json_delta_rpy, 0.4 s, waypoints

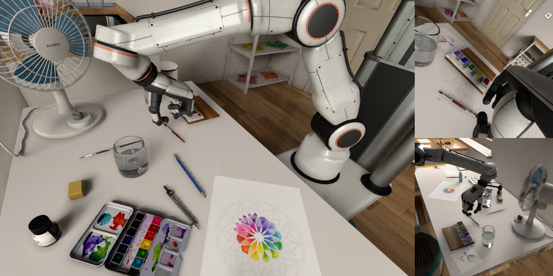R 497 -288 43, -1 1 -100, -98 -22 1, 8, tips 24 46 155, 25 88 156, 9 62 106, -14 57 94, -31 56 84. Base. Camera 686 247 436, -41 -66 -63, -87 48 7

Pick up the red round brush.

{"arm": {"position": {"x": -0.4, "y": -0.5, "z": -48.2}, "rotation": {"roll": -0.3, "pitch": -0.5, "yaw": -0.7}, "thumb": {"thumb_x": -0.1, "thumb_y": 0.4, "thumb_z": -0.7}, "index": {"index_x": 0.0, "index_y": 0.0, "index_z": -0.1}, "middle": {"middle_x": 0.0, "middle_y": 0.0, "middle_z": 0.2}, "ring": {"ring_x": 0.0, "ring_y": 0.0, "ring_z": 0.1}, "little": {"little_x": 0.3, "little_y": 0.0, "little_z": 0.1}}, "base": {"forward": 0.0, "left": 0.1, "turn_left": 0.0}}
